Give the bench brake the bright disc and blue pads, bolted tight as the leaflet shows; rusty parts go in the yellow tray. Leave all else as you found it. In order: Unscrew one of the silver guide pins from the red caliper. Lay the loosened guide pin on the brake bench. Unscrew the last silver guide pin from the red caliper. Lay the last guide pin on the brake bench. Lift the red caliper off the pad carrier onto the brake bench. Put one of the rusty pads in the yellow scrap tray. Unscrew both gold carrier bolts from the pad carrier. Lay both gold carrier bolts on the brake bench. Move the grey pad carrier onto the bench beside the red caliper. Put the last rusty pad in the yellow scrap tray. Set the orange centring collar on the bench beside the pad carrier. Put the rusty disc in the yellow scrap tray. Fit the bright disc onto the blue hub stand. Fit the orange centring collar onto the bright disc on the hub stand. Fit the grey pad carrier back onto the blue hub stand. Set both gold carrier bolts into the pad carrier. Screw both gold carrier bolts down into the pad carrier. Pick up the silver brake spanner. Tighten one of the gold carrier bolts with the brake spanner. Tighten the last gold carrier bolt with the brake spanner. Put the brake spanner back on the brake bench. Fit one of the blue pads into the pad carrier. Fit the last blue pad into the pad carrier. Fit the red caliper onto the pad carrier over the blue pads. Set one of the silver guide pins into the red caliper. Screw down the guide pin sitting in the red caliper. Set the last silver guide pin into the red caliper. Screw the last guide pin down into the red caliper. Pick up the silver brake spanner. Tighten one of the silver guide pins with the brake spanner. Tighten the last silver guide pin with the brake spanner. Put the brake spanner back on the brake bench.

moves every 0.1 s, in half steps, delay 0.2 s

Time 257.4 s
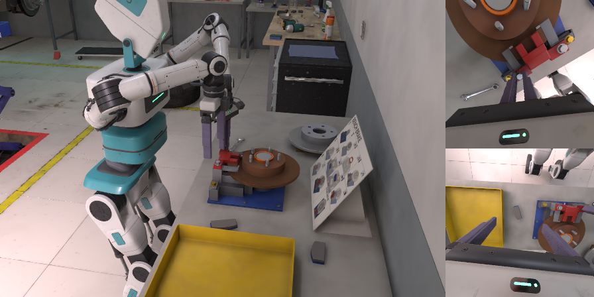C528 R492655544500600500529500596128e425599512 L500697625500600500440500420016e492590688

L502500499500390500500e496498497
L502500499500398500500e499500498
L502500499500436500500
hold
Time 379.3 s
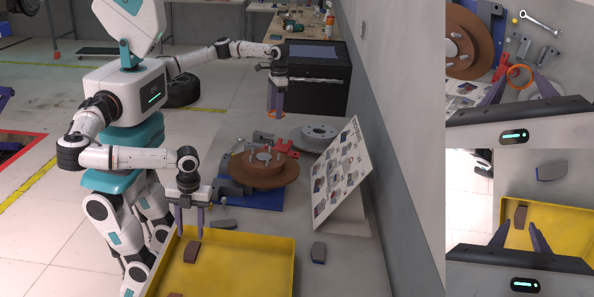C528 R473710505500600501598501480052e399633496 L556677664500600499482501598074e501620712

L519548594502480499500
L514568584500480500500
L507590571500478500500
L502606563502478499500
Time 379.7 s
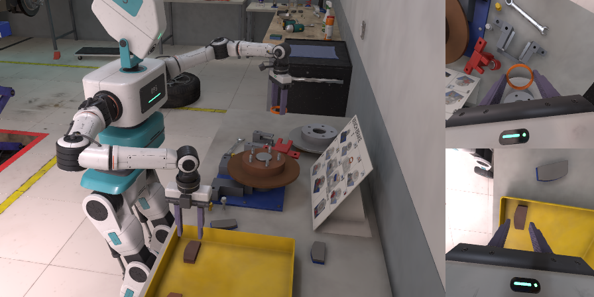C528 R473710504500600501598501480052e399634496 L561684687500600500467500594074e497622723

L499616560502478499500
L497618557500480500500
L497614549500482500500
L499604539499486498500e498534508
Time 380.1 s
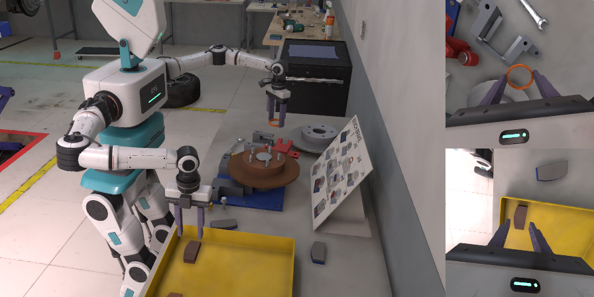C528 R473710504500600501598500480052e399634496 L561708701500600500451500587074e494632731

L501576522499492498500e501518502
Re500494500 L499544507e504514498
L500518500
L499506498500500500518
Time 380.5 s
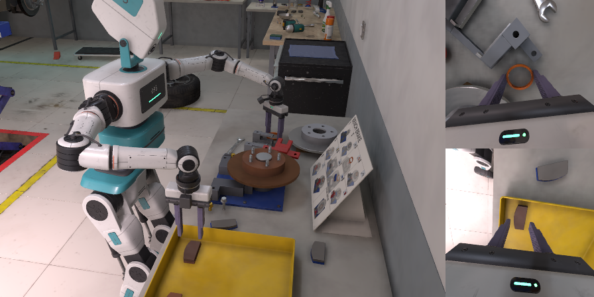C528 R473710504500600501598501480052e399634496 L561728708500600500444500583074e493639733

hold
hold
L500502500
L500502500
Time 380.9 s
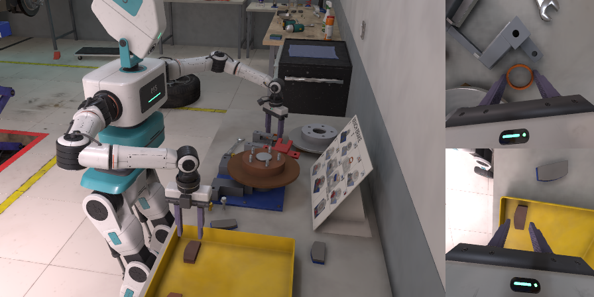C528 R473710504500600501598500480052e400633496 L561728708500600500444500583074e493640732

hold
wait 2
R517494523504502498505 L501488502
R536488549506502499517 L501472502
R557480579510504497500 L500454500
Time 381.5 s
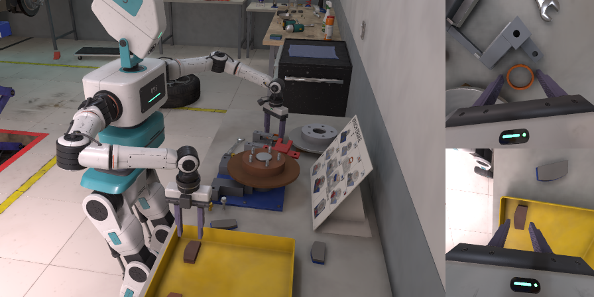C528 R474710505500600501598500480052e399633496 L561728708500600500444500583092e493640732

R572476598513506495518 L498446492500498500506
R578474606515506494500e575482521 L490434448495488503500
R579474607515506494511 L480426401487476505512
R579472607513508495500 L475424379485470506500
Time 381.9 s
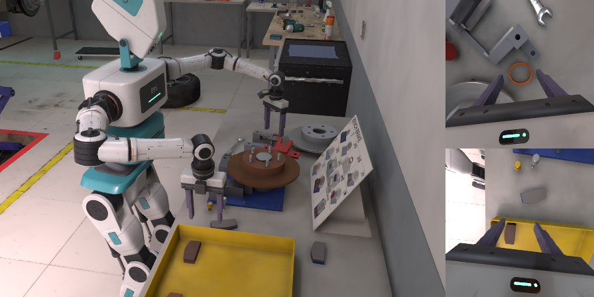C528 R485706520502600508597500477080e410631498 L561720707500600500443500583092e492637734

R579472607513508495511 L472426378486470508505e513468474
R579472607515506494500 L474430377484470509500
R579474607515506494511 L474436377485470510506
R579472607515506494500e572492552 L474450373485472510500
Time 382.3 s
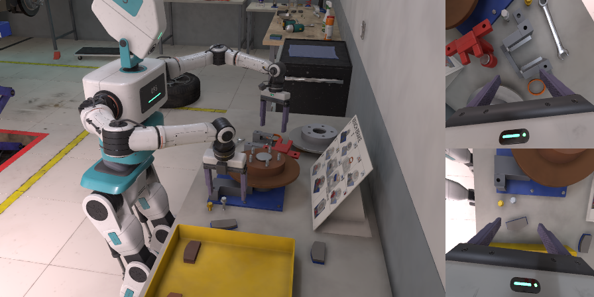C528 R504699547506598519596499471102e428628505 L555702680497599488426506567109e494631730

R579472607515506494511 L472462369485472510506
R576474602516506496500 L470474366485470510500
R570476594514506497504 L470484361486470512505e521490443
R553482569509504495500 L471494363486472512500
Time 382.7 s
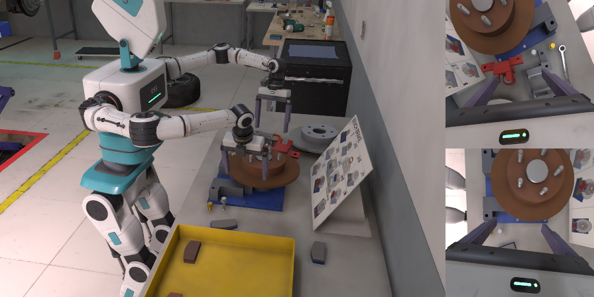C528 R519694567510595528595500467124e444627517 L550692656494598479414506551121e499627721

R534488545507504496500 L476498372486474512500
R515494519 L480500404490480510500
L486498437492488507500
L494498469
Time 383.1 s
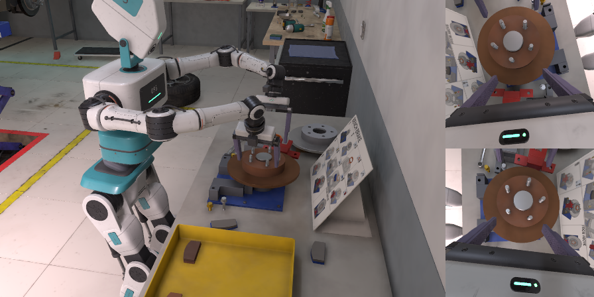C528 R531690583512593535593501464128e454627528 L544690626491594468405502531126e504626707

R500500500
hold
hold
hold
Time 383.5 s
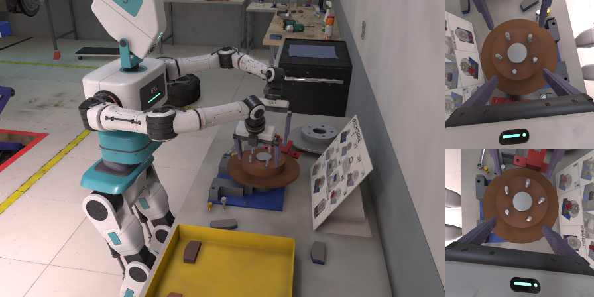C528 R531690584513592536593501464128e454627528 L542690618490593464403500526126e505627703

R500512500 L500512500
R500524500499498498500 L500524500
R501540502 L500542500
R501550502 L497552499
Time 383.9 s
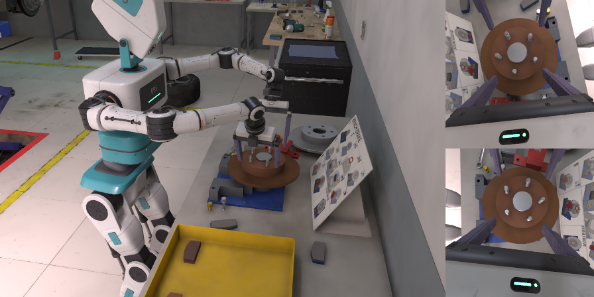C528 R531691584513592536593501464128e455628528 L542691618490593464403500526126e505628703

R503550505 L497550495
R503540510497500499500 L497538490
R506524519 L494522481
R510508526500500500500 L492510473
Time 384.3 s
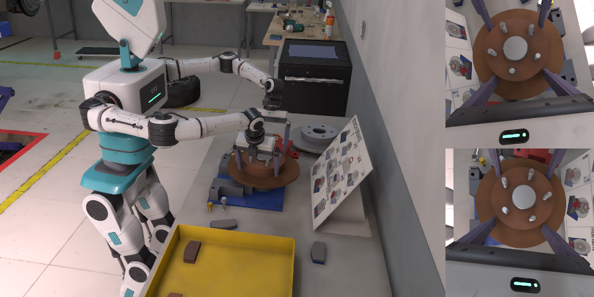C528 R532701585513593535594500465128e455633528 L542702617490593464403500526126e505632703

R509502520 L492502477
R507502521
L492502477
hold
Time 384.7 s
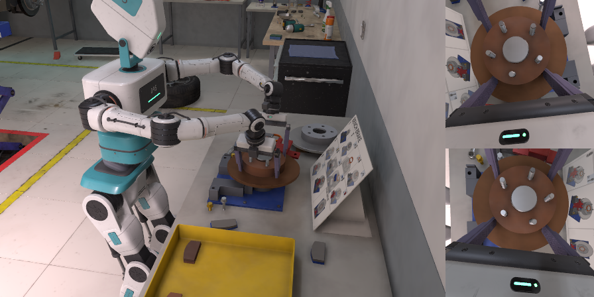C528 R532703586513593533593499465128e457634531 L542703616491594466403500526127e506633700

hold
R508500527 L490500474494500501500
R509500534 L487500468
R509500538 L484498463
R511498542 L482498459
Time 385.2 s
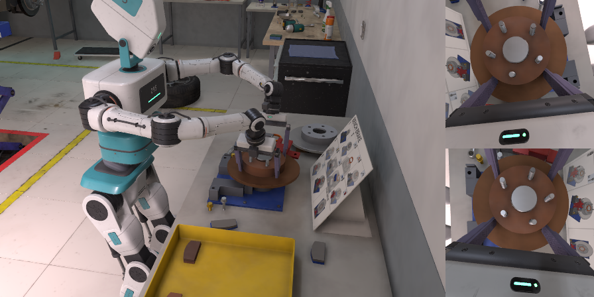C528 R532703586513594532594499465128e457633531 L542703616491594466403500526127e506633700

R511498544 L481496458
R510496547 L481496456
L478494455
R509494550
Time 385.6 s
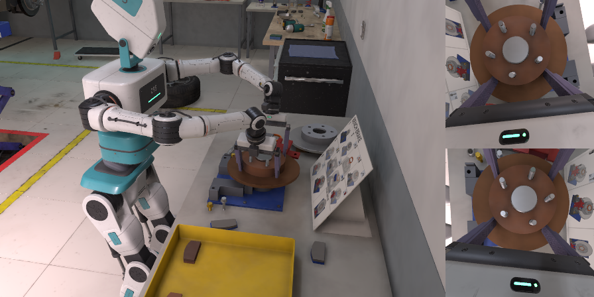C528 R532703586512595530594500465128e458633532 L542703616492595468403500525128e506632699

hold
hold
R509492550 L477490453
R509486550 L479486452
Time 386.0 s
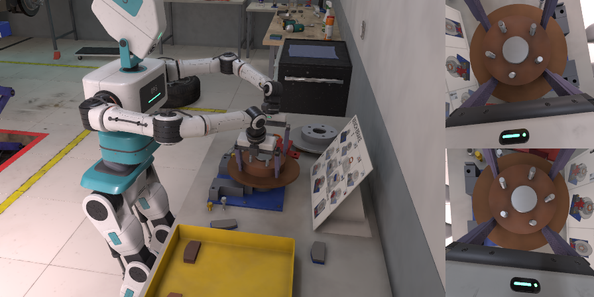C528 R532703586512595529594500465128e458632532 L542703615492595469403500525128e506632699

R509480550 L479480452
R509476550 L478476451
R512484551 L478474451
R510470552 L477470449
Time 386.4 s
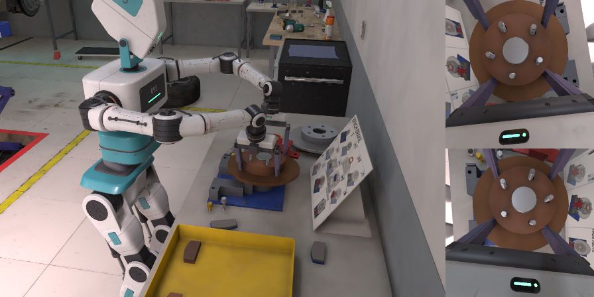C528 R532702586512595529594499465128e458632532 L542703615493595470403500526128e506632698

R510466552 L477466449
R511464553 L477464449
R511460553 L477460449
R510456556 L476454447
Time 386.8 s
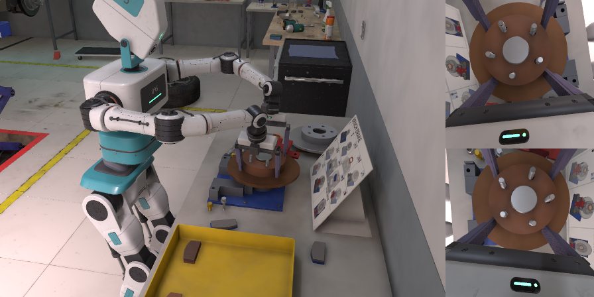C528 R533703586510596527594500465128e459632533 L542703615493596472403500525128e506631698

R510448556 L476448447
R512442555 L476440447
R512436555 L476436447
R510430556 L475430445
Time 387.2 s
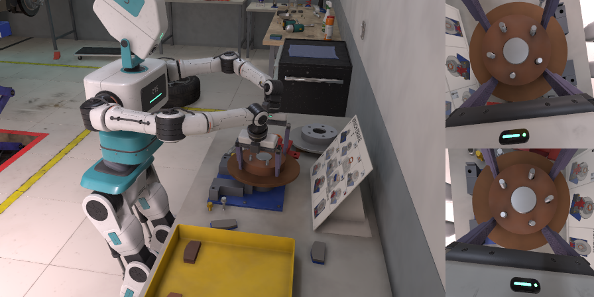C528 R532701586509596527594501465128e459631534 L542701615492596473403499525128e506630697

R511424558 L475424445
R511416558 L476416447
R511414558 L476412447
R510414556 L475412445
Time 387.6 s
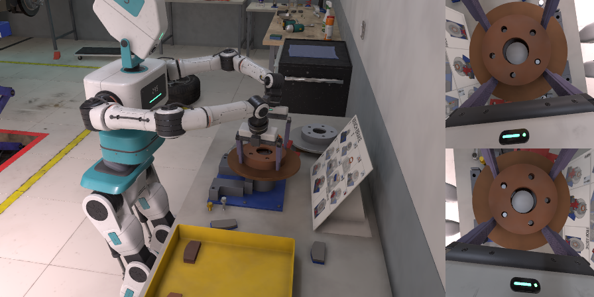C528 R533695586509596527594501465128e459628534 L542695615492596473403499525128e506627697

R511420553 L474420444
R510426552 L476426443
R510434547 L476434440
R511440542 L478440435
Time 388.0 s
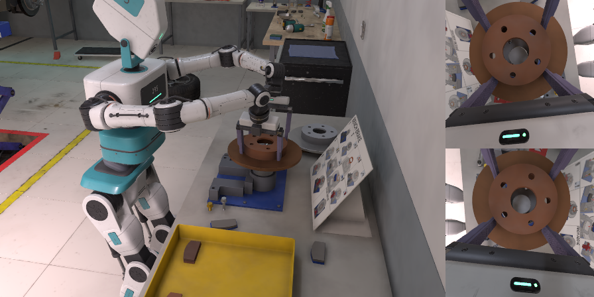C528 R533684586509596527594501465128e459623536 L542684615492596473403499525128e505623696

R514448538 L479446432
R513454536 L478454430
R511460542 L476460436
L476462443
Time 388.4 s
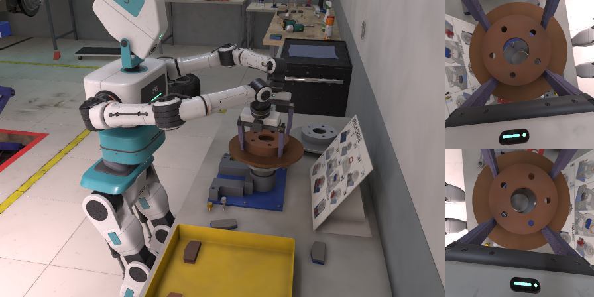C528 R534679583509596527594501465128e458621536 L543680612492596473403499525128e505621693

R509462554 L474462448
hold
hold
B496500500
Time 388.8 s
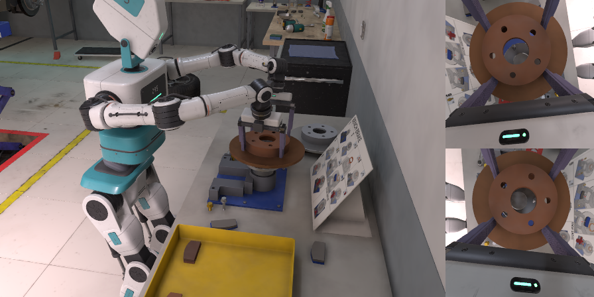C528 R534679582509596527594501465128e458621535 L543679611492596473403499525128e505621690

B483500500
B467500501
B456500501
B455500500
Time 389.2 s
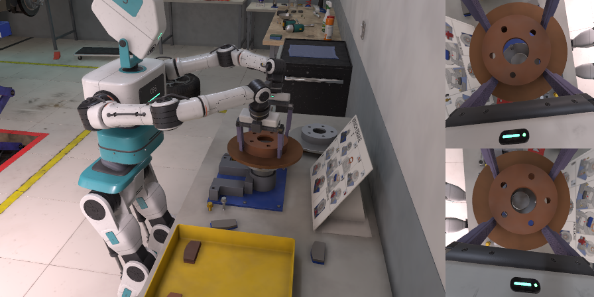C528 R531680583509596527594502465128e455621536 L540680612491596473403499525128e502621691

B462500500
B477500500
B493500499
B502500493
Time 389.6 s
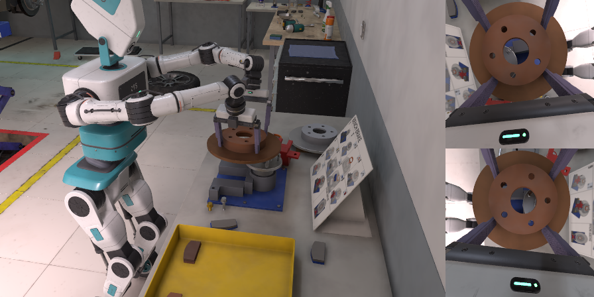C528 R512679589509596527594501465128e438621542 L521679618492596473403499525128e485621697

B503500484
B501500474
R504460553 B500500466
L469460447 B499500458
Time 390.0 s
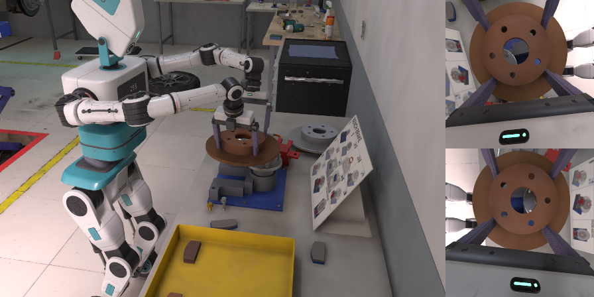C528 R511679585510596526592501462128e434621541 L521680613491596473404499528128e484621695

B499500450
R514462551 B500500443
R514462551 L464462451 B500500437
B500500432
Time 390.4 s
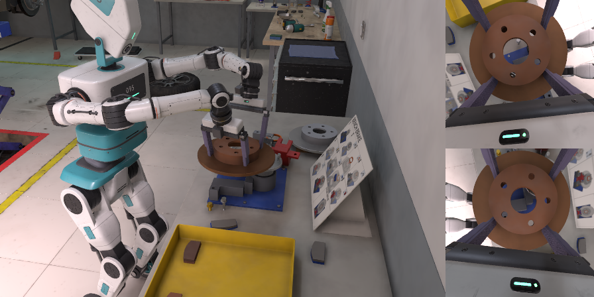C528 R503679569513596525587501451128e421621535 L517679597488596474408499539128e490621681

R519462551 B500500428
L457462459 B500500424
B500500421
B500500419
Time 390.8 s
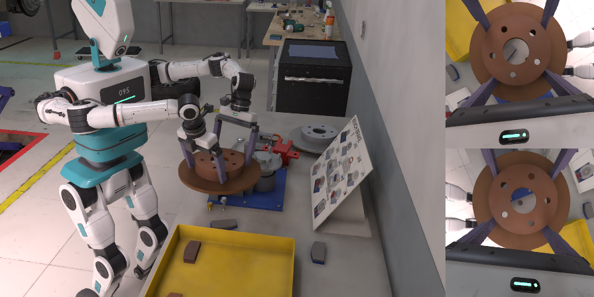C528 R483679542518596521574501432128e398621528 L502679565482596478420499559128e496621657

B500500419
B500500420
B500500421
B500500424
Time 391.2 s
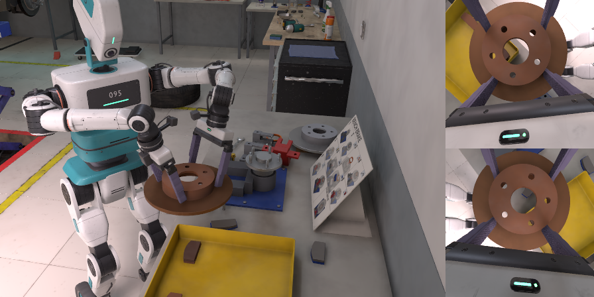C528 R455679519523596516555501416128e370621526 L480679537477596483437499577128e496621628

B500500427
B500500432
B500500437
B500500443
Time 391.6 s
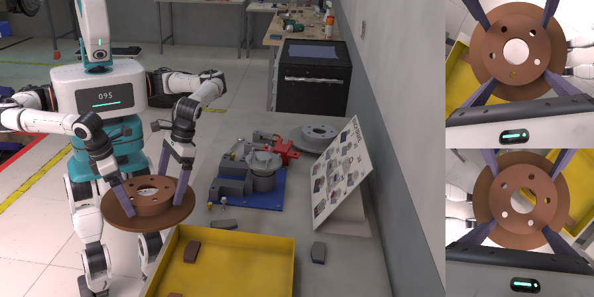C528 R429679505526596511537501407128e343621531 L456679518474596488454499589128e490621600

R552462529 B500500450
R554462528 B500500457
L446460497 B500500465
B500500474
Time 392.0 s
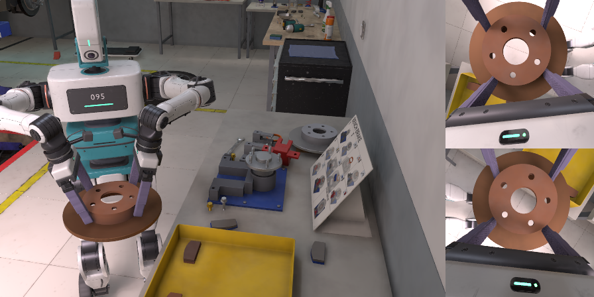C528 R401679498528596506518501402128e324621539 L431679505472596493471499596128e481621581

R557462521 B500500483
R559462520 L448462501 B500500492
B504500503
B514500516
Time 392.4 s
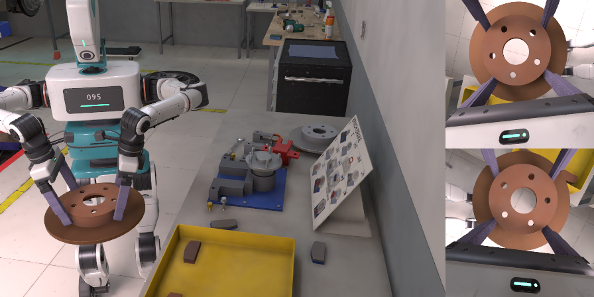C528 R391679497528596504511501401128e316621544 L421679502472596495478499598128e475621572

B526501529
B538501541
R560466518 L449466494 B548502552
B555503561
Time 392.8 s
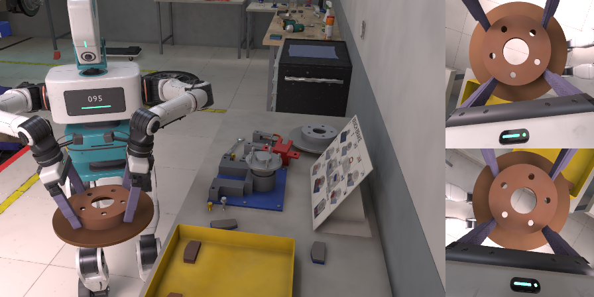C528 R401679491528596506517501401128e321621536 L431679498472596493472499596128e479621571

L449462494 B560504566
B563504569
B563504570
B561504568
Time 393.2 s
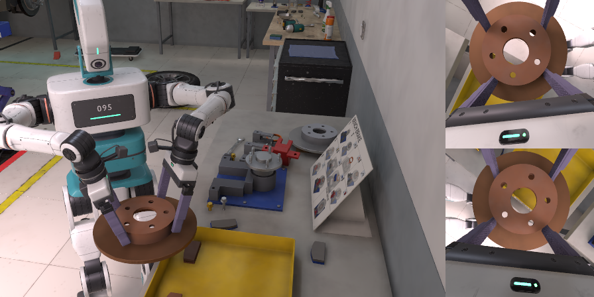C528 R436679474526596511535501406128e347621505 L464679486474596488455499589128e496621568

B557503563
B550503555
B540502545
B530501534
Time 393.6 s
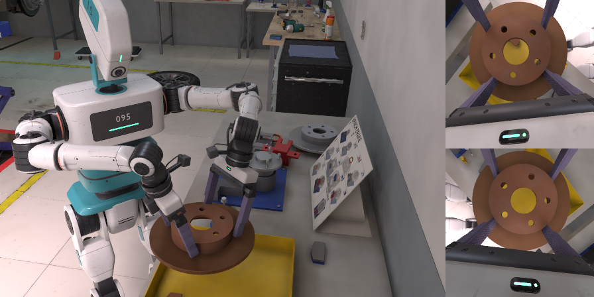C528 R476679464523596516553501416128e383621476 L501679481477596483438499578128e516621568

B518500521
R530460543 L443460472 B507500508
L443460470
R530460543
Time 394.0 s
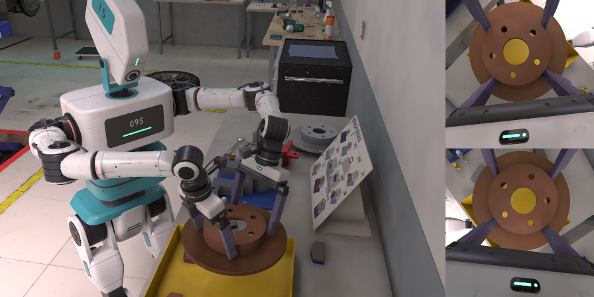C528 R494679462522596518561501421128e404621463 L517680482478596481431499572128e526621570

hold
hold
hold
hold
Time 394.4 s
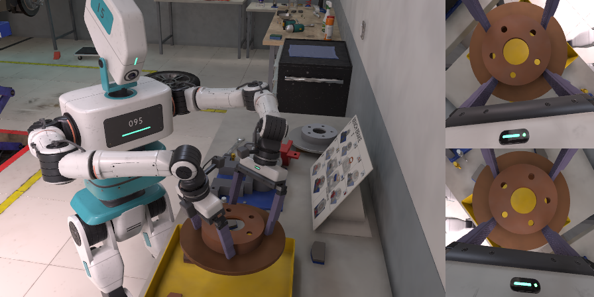C528 R493679462522596518561501421128e403621463 L516679482479596481431499573128e526621570

hold
R537466543 L450464470
R537470543 L450470470
R537478543 L450478470
R537484543 L451484470
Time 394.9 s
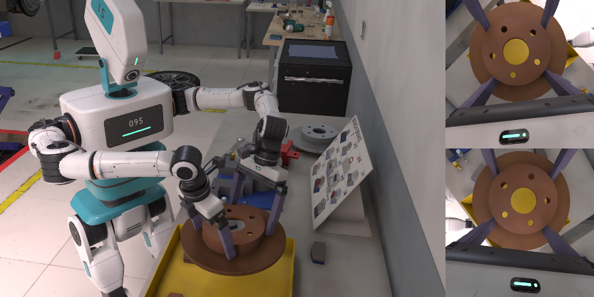C528 R493679462522596518561501421128e404621463 L516680482479596481431499572128e526621570

R539490542 L451490468483500514500
R541498542 L452496467
R541504542510498481500 L452504467
R541508542 L452508467
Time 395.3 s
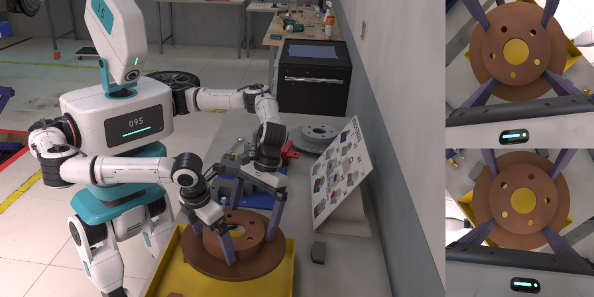C528 R493685462522596518561501421128e404624463 L516685481479596481431499572128e526623570

R541512542511498478500 L452510467483500514500
R543510541511498478500 L454508466
R541504542 L451502465483500514500
R542496543 L452496467483500514500
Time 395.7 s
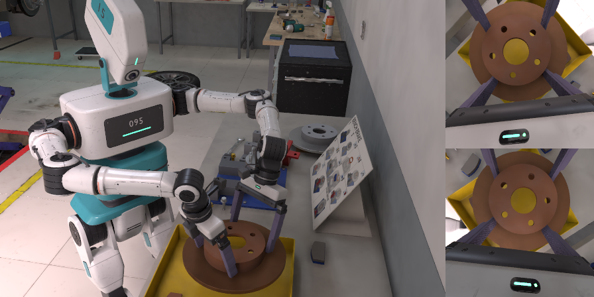C528 R494695461522596518561500421128e404628462 L517695481479596481430500572128e527628570

R541488546 L451488468483500514500
R543482545 L451480465
R542474543 L451472465
R540468544 L450466466
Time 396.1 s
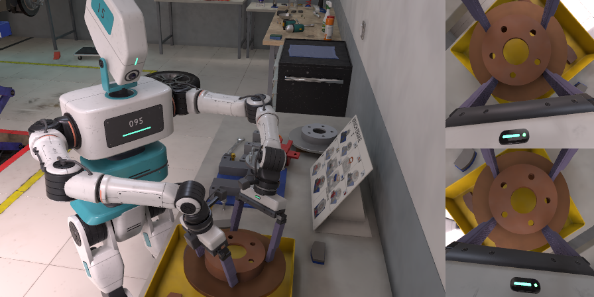C528 R494702461522596517562500421128e405632462 L517702481480596480430500571128e528632570

hold
hold
hold
R540464544 L449462464
R540468544 L449468464
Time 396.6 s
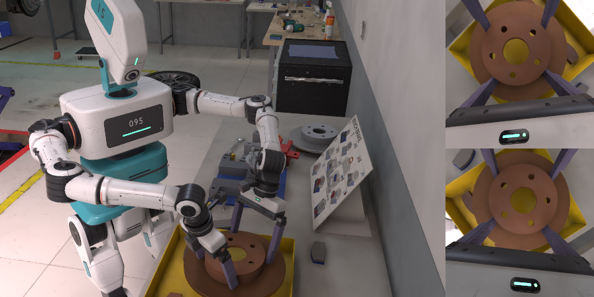C528 R494703461522596517562500422128e405633462 L517703481480596480430500571128e528633569

R540476544 L449474464
R541482546 L447480465482500512500
R540490544511498478500 L447488465
R538496545 L446494463
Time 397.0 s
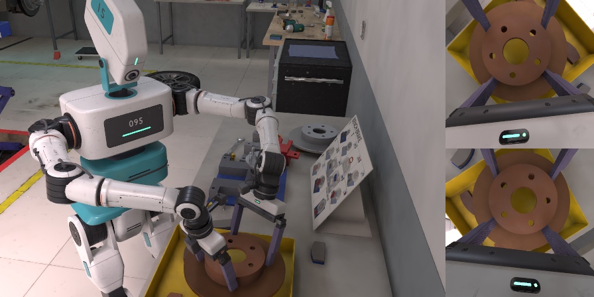C528 R494705460522596517562500422128e405634462 L517706480480596480430500571128e527633569

R538502545514500479500 L446500463
R541504546 L447504465
R542502548 L449502464
R544496547 L448498462
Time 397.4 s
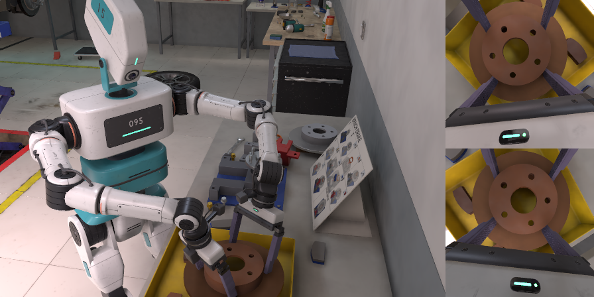C528 R494713460523596518562499422128e404638461 L517713480481596480430501571128e528637569

R544490547 L448492462
R545486549 L448486462
R546482548 L448482462
R546480548 L447480461
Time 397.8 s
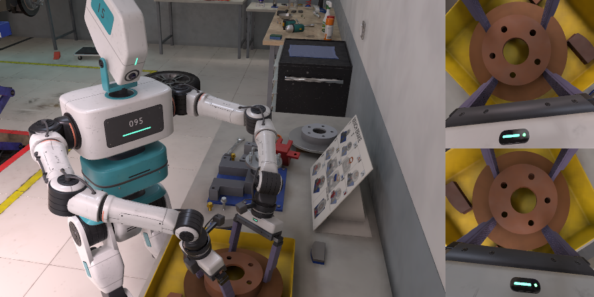C528 R494721460523596518562499422128e405642461 L516721480481596480430500571128e527641568

R546480548 L447480461
R545486549 L447486461
R545488549 L447488461
hold
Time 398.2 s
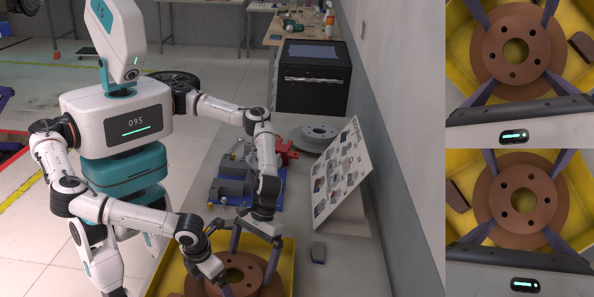C528 R494723460523596518562500422128e405644462 L517723480480596480430500571128e527643568

hold
R532488537 L460488472
R519488526 L473488483
R505488513 L486488496
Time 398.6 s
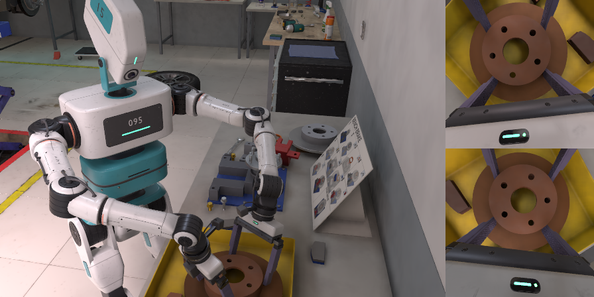C528 R494723460524595519562500422128e405645462 L517723480480596479430500571128e527643568

R493482504 L498482505
R490450499 L503450510
R488422495 L505422509
R493422495 L506422506498500501500
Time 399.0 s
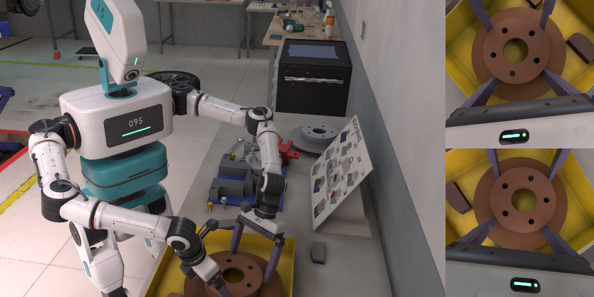C528 R493721460530593522562499422128e401645460 L517721481475593475430501571126e529644572

R495442496 L505442504
R499468498 L503468501
hold
hold
